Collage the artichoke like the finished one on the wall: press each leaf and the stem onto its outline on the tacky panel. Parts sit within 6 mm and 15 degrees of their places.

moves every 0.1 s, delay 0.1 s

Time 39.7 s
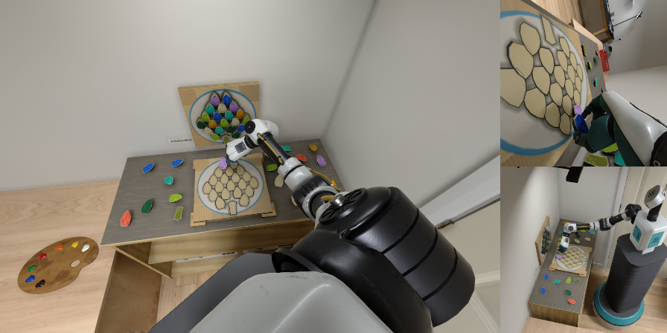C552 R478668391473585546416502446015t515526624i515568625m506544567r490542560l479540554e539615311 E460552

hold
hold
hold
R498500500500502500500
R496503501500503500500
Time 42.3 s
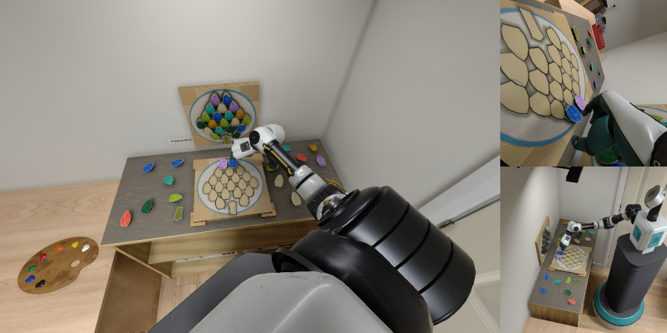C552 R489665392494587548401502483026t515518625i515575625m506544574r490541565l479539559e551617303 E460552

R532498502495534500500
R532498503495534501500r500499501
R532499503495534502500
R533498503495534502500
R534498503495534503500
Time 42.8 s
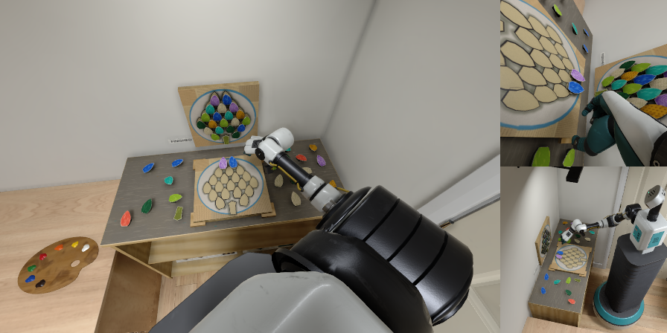C552 R506665393517591537408502538026t515518625i515575625m506544574r490540566l479539559e559617298 E460552

R533498503495533503500
R533498504496533504500
R534499504496534504500
R534498504497534504500
R535499503497534505500
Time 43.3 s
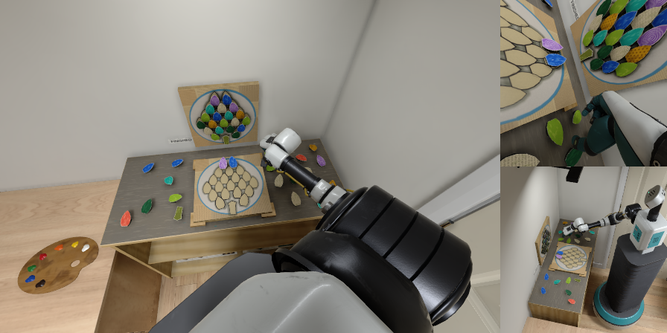C552 R523665394526595517442502582026t515518625i515575625m506544574r490540566l479539559e564615297 E460552

R535498503498534505500
R535498503499534505500
R535498503499534505500
R535498503500534505500
R536498503501534505500
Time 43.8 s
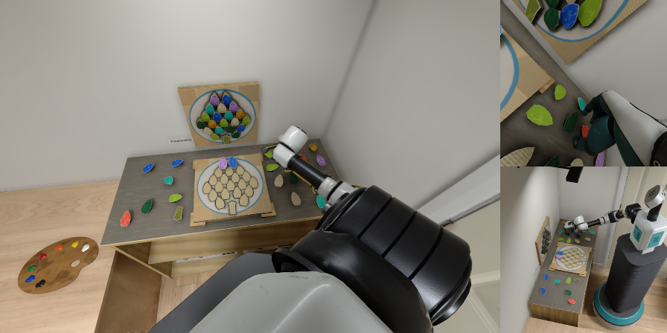C552 R540665395522598500495501600026t515518625i515575625m506544574r490540566l479539559e568611299 E460552

R535498503501533505500
R536498502502533505500
R535498502502534505500
R536498502503534505500
R535498502504534504500
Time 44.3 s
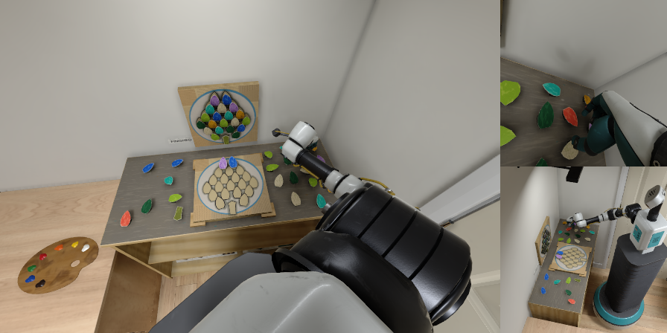C552 R557665396511599493549501587026t515518625i515575625m506544574r490540566l479539559e569607303 E460552

R536499501504534504500
R535501501504533503500
R534505501504532503500
R530513500504529502500
R525518500504524501500
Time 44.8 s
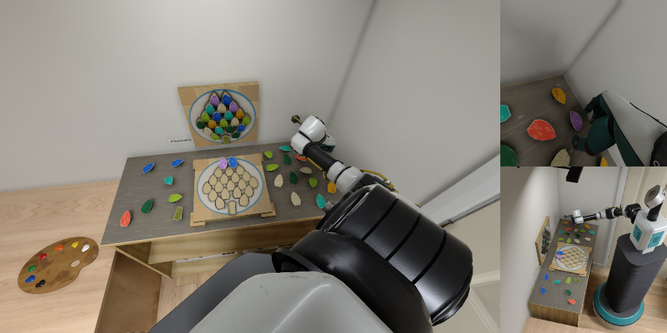C552 R574667398501600497588501548026t515518625i515576625m506544574r490540566l479539559e566606308 E460552

R515519499503515500500
R507514499502508500500
R501507499
R500501499
hold
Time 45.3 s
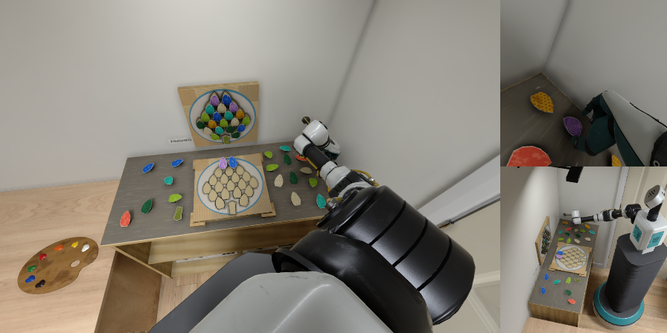C552 R580674398499600500595501530026t515518625i515576625m506544574r490540566l479539559e560608310 E460552

hold
R499506499500497499500t500498500i500502500
R498514499500495499500
R498518499
R499514499
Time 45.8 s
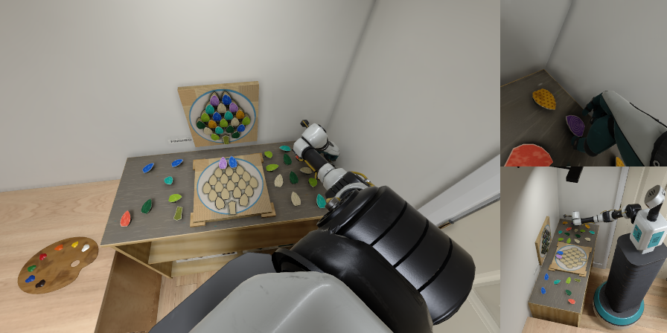C552 R580679398500600500594500534029t515516625i515577625m506544574r490540566l479539559e557609310 E460552

R499507499
R499502499
hold
hold
Rt500506500i500496500
Ri500492500
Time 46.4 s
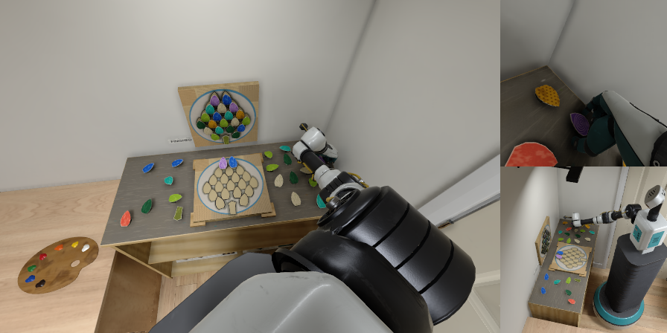C552 R580682398500600500594500534029t515516624i515577625m506544574r490540566l479539559e555610311 E460552

Ri500496500
Rt500505500i500496500
Rt500505500i500496500
hold
Rt500504499i500498500
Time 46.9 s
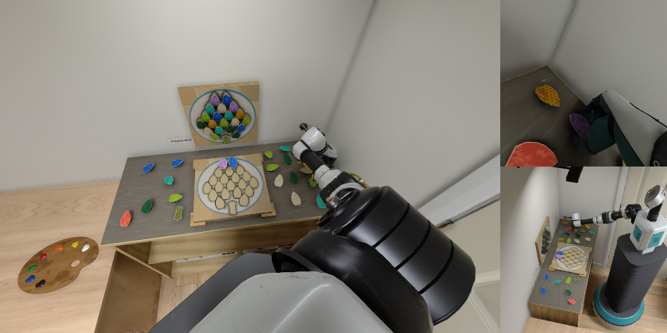C552 R580682398500600500594500534021t515520625i515570625m506544574r490540566l479539559e555610311 E460552

Rt500506498i500497499m500500497r500500498l500500498
R500497498r500500497
R500489498t500506499i500496499m500500497l500500497
R498478498i501495500m500500497r500500497
R491465498t501504500m500500497l500501498
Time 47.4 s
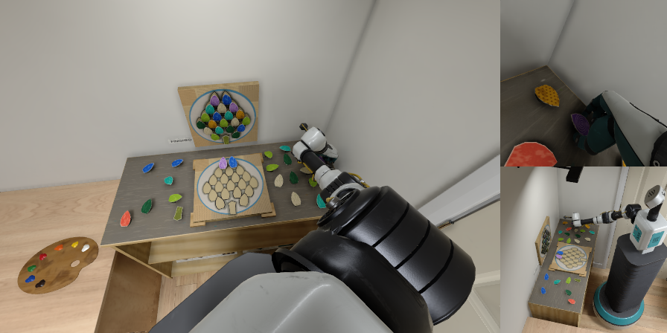C552 R580680398500600500594500534018t515524624i515570625m507544571r490540563l479539557e558609309 E460552

R480460495t501503500r500501498
R462465493i500496499
R445476490
R433487489499501501500t500505500i500495499
R430494488r500501499
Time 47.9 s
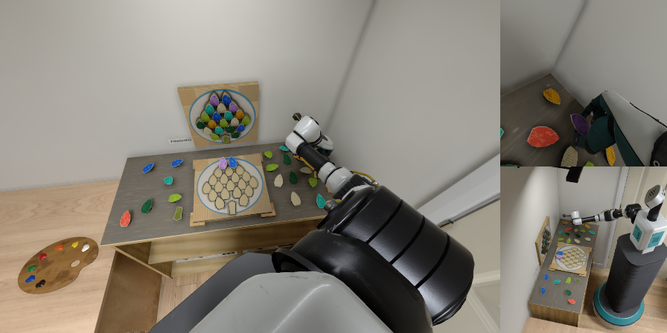C552 R564666395500600500594500534018t515523624i515568625m507544568r490541561l478540555e558611307 E460552

R428498488500501500500t500505499m500500499l501500499
R429499488500501500500t500505499
R429499488500501500500
R430499488500501500500
R430499487500501500500
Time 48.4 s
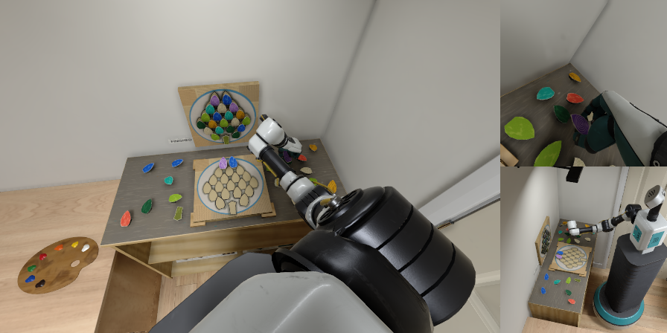C552 R530665390500600500595500532016t515524624i515568625m507544567r490542560l479540554e531620305 E460552

R430499488500501500500
R430500487
R432501488500501500500
R439504489
R451506491
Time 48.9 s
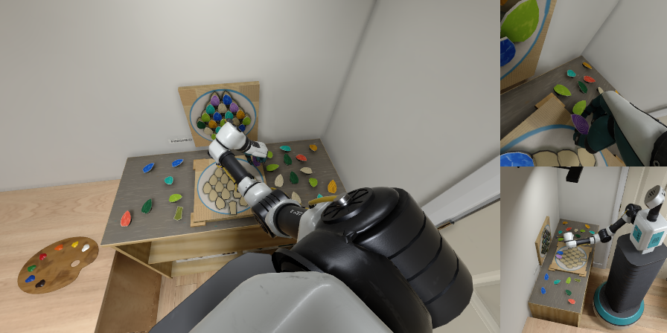C552 R497666384500600500595500531016t515525624i515567625m507544567r490542560l479540554e505617303 E460552

R468507493500501501500
R484505496
R496502498
R500500498500500500500
R500499498
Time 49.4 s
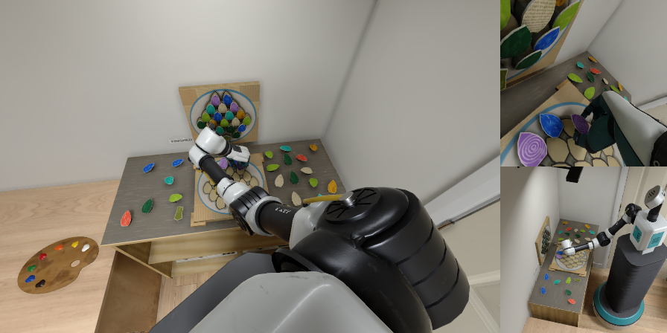C552 R486669383500600500595500530015t515525624i515567625m507544567r490542560l479540554e498615303 E460552

Rm500500501l500500501
Rr500500501
R500502500
R500510500
R500515500m500500501
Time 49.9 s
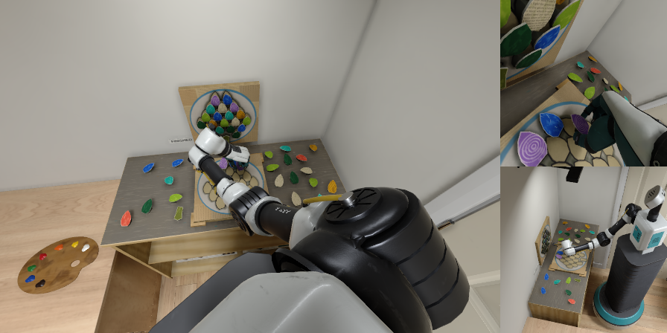C552 R485670383500600500595500530015t515525624i515567625m507544568r490542561l479540555e498614304 E460552

R500515499t501503500
R500510499
R500505499i500497500r500499501
Rt500502500i500498500m500500501l500500501
Ri500499500m500500502
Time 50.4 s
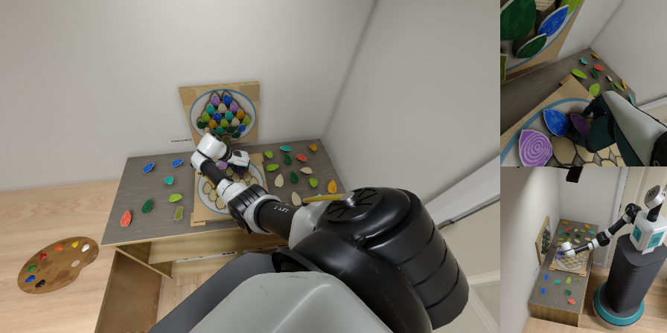C552 R486676383500600500595500530015t515525625i515567625m507543569r490541561l479540555e497614304 E460552

Rt500501499r500500501l500499501
Rt500501500i500499500
Ri500499500m500500499l501500500
Rt500499500i500501500r500500499l500501499
Rt500497500i500503500
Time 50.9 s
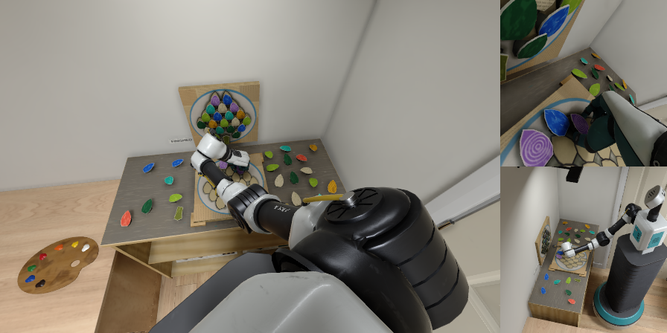C552 R485676383500600500595500530016t515524625i515568626m507543570r490541562l479540556e497614304 E460552

Rt500495500i500505500
Rt500494500i500508500m500500502r500500502l500500501
Ri500508500m500500503l501499503
Rt500498500m500500504r500499503
Ri500501500r500500502l501499502
